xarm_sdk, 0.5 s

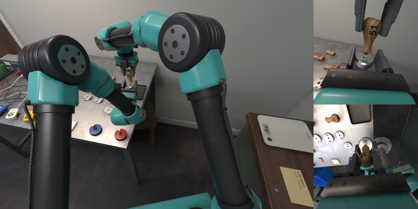R 675 17 244, 0 0 -100, -31 -95 0, 33. L 668 19 179, 94 -28 19, -29 -96 0, 51. Camera 47 -13 699, 65 -11 -75, -17 -99 0
right.set_servo_cartesian([675.2, 16.8, 244.1, 180.0, 0.0, -18.3])
right.set_gripper_position(299)
left.set_servo_cartesian([667.6, 19.1, 179.2, -0.2, -78.9, 163.5])
left.set_gripper_position(458)

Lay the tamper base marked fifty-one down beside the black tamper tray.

right.set_servo_cartesian([706.8, 7.6, 231.6, 179.7, -5.4, -18.6])
right.set_gripper_position(204)
left.set_servo_cartesian([690.6, 21.3, 127.6, -159.0, -82.2, -35.4])
left.set_gripper_position(358)
